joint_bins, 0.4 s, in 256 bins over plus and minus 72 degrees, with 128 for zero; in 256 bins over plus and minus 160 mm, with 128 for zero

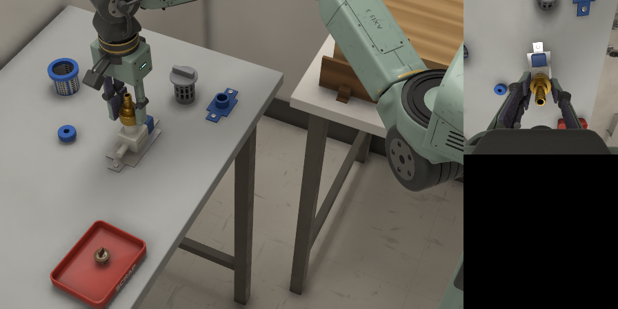R joints 36 112 -83 94 -67 95 -29, 718 129 937, 0 0 -100, -100 1 0, 35. Torso joints 577. Camera 107 800 1820, 34 -57 -75, -86 -52 0

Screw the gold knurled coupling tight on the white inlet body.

128 127 129 128 127 129 212 0 128
